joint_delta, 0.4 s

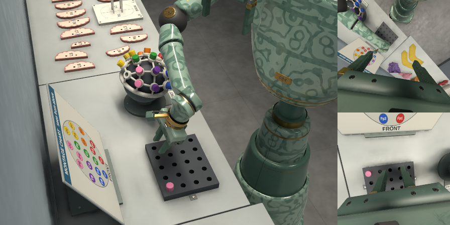R joints 64 24 -94 75 77 -96 -66, 501 -199 946, 19 -32 -93, -41 -89 22, 37. L joints 130 -6 -102 63 -88 116 -152, 405 -74 1413, 0 0 -100, 0 100 0, 110. Torso joints 509. Base. Camera 1180 427 1959, -55 -48 -69, -67 74 2

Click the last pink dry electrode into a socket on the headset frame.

R451423481425278693505500 L500500500500500500499500
